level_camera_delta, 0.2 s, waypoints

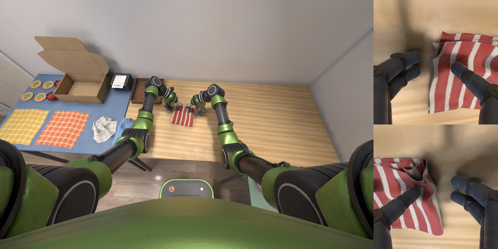R 53 803 502, -15 99 0, 97 14 -20, 41, tips 0 -30 145, 12 29 147, -12 27 146. L -83 805 530, 15 99 0, 97 -14 -20, 40, tips 0 30 146, 12 -28 147, -12 -28 147. Base. Head 0 63. Camera 829, 0 89 45, 100 0 0

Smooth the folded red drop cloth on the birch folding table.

R504501499500500497499t500500500i500499500m500501500 L496500501500500503499t500500500i500500500m500500500 B500500500
